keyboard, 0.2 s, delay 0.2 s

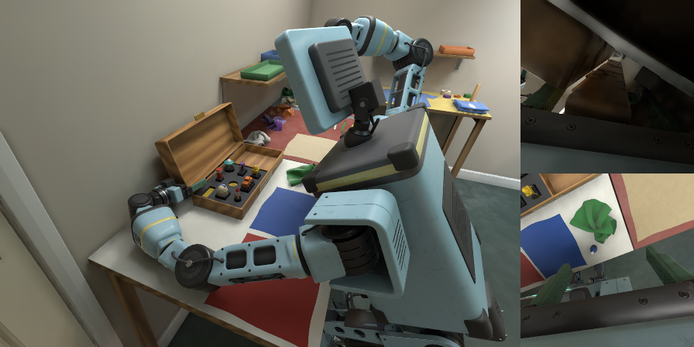R 244 263 920, 0 100 0, 54 0 84, 110. L -235 540 764, 54 9 84, -81 31 49, 108. Base. Camera 1374, 1 55 84, 100 -3 0

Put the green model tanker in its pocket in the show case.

L> a1 s4
